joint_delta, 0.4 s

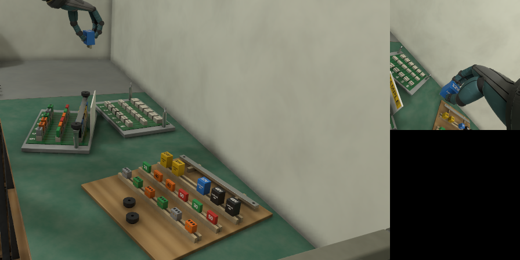R joints -97 -38 -55 108 -68 57 50, 481 94 345, 26 3 -97, 96 9 26, 18, tips 11 24 105, 20 55 105, 5 55 105. Torso joints 503. Base. Camera 198 -1039 590, 45 80 -39, 89 -45 11

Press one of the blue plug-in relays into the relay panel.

R691737556422820349323485t501511497i499495499m500495498 B500500500
